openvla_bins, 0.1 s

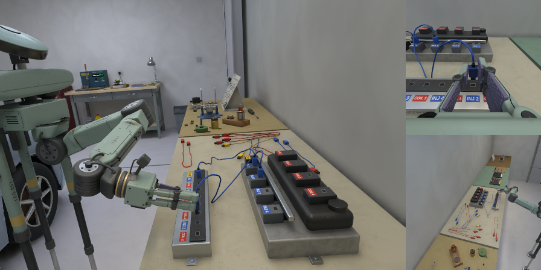R -32 154 645, 97 22 7, 0 28 -96, 18. Base. Camera 447, -8 -95 -29

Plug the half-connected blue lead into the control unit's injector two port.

128 128 128 128 128 128 0 128 128 128
